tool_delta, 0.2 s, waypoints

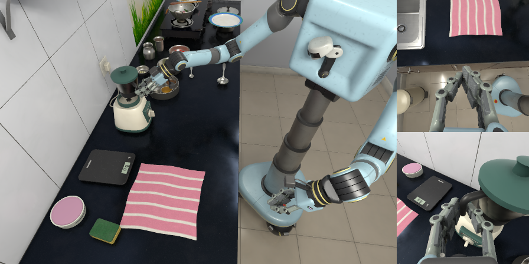R -271 695 849, -80 51 -31, -41 -9 91, 14. L 233 696 306, -56 82 12, 21 -1 98, 0. Camera 941, 0 75 66, 100 0 0

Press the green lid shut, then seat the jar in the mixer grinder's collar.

R500500500499501499486 L500500500500500500501
